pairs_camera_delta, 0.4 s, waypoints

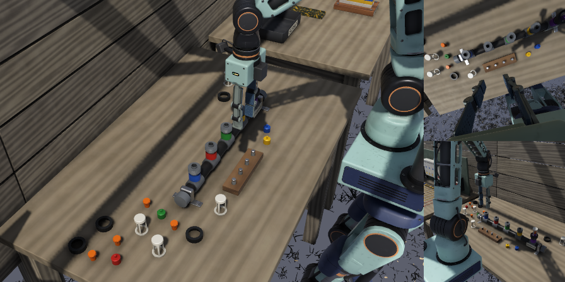R 83 -67 1241, 1 76 65, 53 -56 64, 50. Base. Camera 1004, -1 -76 -65

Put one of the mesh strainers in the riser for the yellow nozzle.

position x=+19 y=+81 z=+140 rotation rx=-0.1 ry=-0.3 rz=+0.4 grip=-27 | base forward=+0 left=+0 turn_left=+0.0
